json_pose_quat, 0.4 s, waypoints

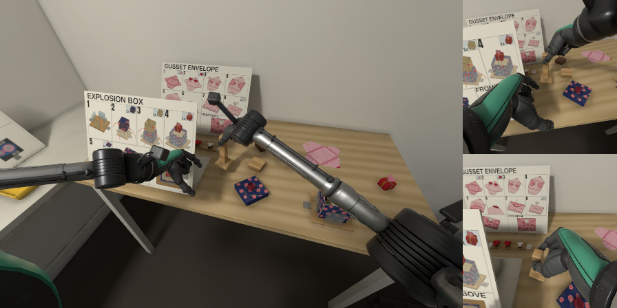R 591 184 145, 12 59 -80, 97 -23 -2, 9, tips 16 29 124, 15 60 126, 6 45 63, -10 43 56, -22 41 51. L 436 223 122, 15 -49 -86, -98 -17 -8, 56, tips 15 2 124, 15 -95 125, 6 -44 74, -10 -41 66, -21 -39 60. Base. Camera 129 24 525, 71 21 -67, 26 -97 -3
{"right": {"position": [0.591, 0.184, 0.145], "rotation": [0.205, -0.746, -0.585, -0.244], "gripper": 0.009, "thumb": [0.016, 0.029, 0.124], "index": [0.015, 0.060, 0.126], "middle": [0.006, 0.045, 0.063], "ring": [-0.010, 0.043, 0.056], "little": [-0.022, 0.041, 0.051]}, "left": {"position": [0.436, 0.223, 0.122], "rotation": [0.141, 0.732, -0.627, 0.227], "gripper": 0.056, "thumb": [0.015, 0.002, 0.124], "index": [0.015, -0.095, 0.125], "middle": [0.006, -0.044, 0.074], "ring": [-0.010, -0.041, 0.066], "little": [-0.021, -0.039, 0.060]}, "base": [0.000, 0.000, 0.000]}

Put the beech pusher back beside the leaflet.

{"right": {"position": [0.596, 0.202, 0.107], "rotation": [0.196, -0.745, -0.584, -0.258], "gripper": 0.000, "thumb": [0.016, 0.045, 0.119], "index": [0.018, 0.043, 0.120], "little": [-0.021, 0.040, 0.052]}, "left": {"position": [0.437, 0.222, 0.122], "rotation": [0.142, 0.730, -0.630, 0.224], "thumb": [0.015, 0.001, 0.124], "index": [0.015, -0.094, 0.125], "middle": [0.006, -0.044, 0.073], "ring": [-0.010, -0.041, 0.065], "little": [-0.021, -0.039, 0.059]}, "base": [0.000, 0.000, -0.001]}
